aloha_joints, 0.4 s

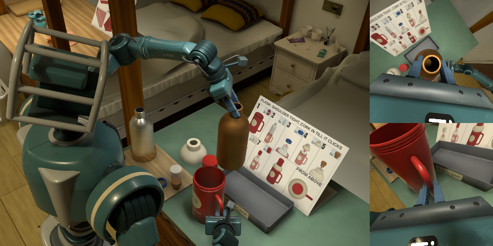R joints -16 38 -7 116 70 -41 -44, 405 -185 108, 58 64 -50, 75 -67 0, 12. L joints 113 5 -86 76 -81 74 26, 502 -120 475, 33 -38 -86, -75 -66 1, 41. Torso joints 490. Base. Camera -194 -727 1156, 49 60 -63, 77 -63 0
[1.977, 0.088, -1.497, 1.326, -1.419, 1.285, 0.451, 0.38, -0.279, 0.658, -0.124, 2.031, 1.226, -0.716, -0.771, 0.11, 0.490, 0.000, 0.000, 0.000]

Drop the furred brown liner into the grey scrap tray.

[1.809, -0.024, -1.512, 1.044, -1.428, 1.201, 0.083, 0.29, -0.280, 0.657, -0.125, 2.031, 1.220, -0.714, -0.773, 0.00, 0.489, 0.000, 0.000, 0.000]
